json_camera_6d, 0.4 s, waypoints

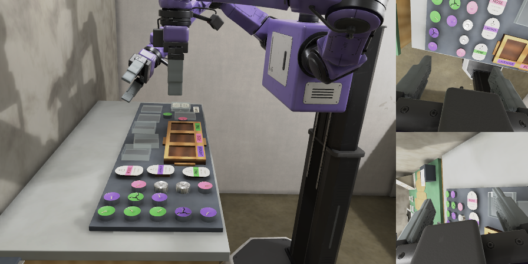R -208 -130 1007, -43 76 -48, -20 44 87, 94. L -51 -106 743, -4 93 36, -9 -36 93, 94. Base. Camera 454, 4 -93 -36
{"right": {"position": [-0.208, -0.130, 1.007], "rotation": [-0.878, -0.477, 0.037, -0.203, 0.442, 0.874], "gripper": 0.094}, "left": {"position": [-0.051, -0.106, 0.743], "rotation": [-0.995, -0.009, -0.098, -0.088, -0.359, 0.929], "gripper": 0.094}, "base": [0.000, 0.000, 0.000]}

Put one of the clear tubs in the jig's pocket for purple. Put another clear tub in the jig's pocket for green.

{"right": {"position": [-0.183, -0.054, 1.100], "rotation": [-0.984, -0.120, -0.135, -0.150, 0.128, 0.980], "gripper": 0.094}, "left": {"position": [-0.051, -0.106, 0.743], "rotation": [-0.995, -0.009, -0.098, -0.088, -0.359, 0.929], "gripper": 0.094}, "base": [0.000, 0.000, 0.000]}
